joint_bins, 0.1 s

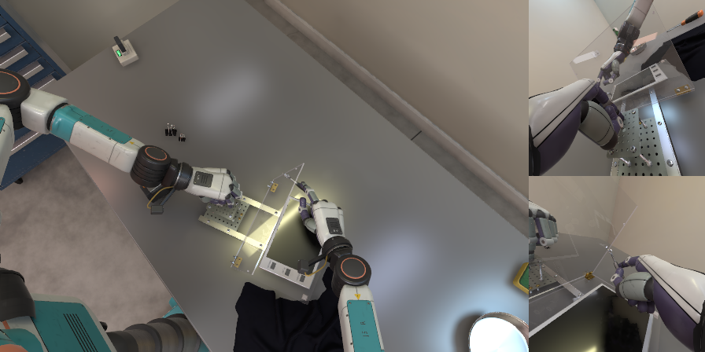R joints 74 42 -106 86 -11 15 110, 533 -30 52, -9 57 -82, 71 62 35, 0, tips 33 78 94, 28 116 113, 5 29 74, -8 26 68, -19 29 65. L joints 66 66 -100 126 18 -19 56, 410 99 71, 17 -30 -94, -66 67 -34, 0, tips 21 -44 80, 19 -44 117, 6 -36 87, -9 -31 78, -20 -32 71. Torso joints 495. Camera 362 -181 886, 18 32 -93, 76 -64 -8

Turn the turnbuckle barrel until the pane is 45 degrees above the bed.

129 131 127 132 128 127 128 0 128 128 128 128 128 128 128 128 128 128 128 128 128 128 128 128 128 128 128 128 128 128 0 128 128 128 128 128 128 128 128 128 128 128 128 128 128 128 128
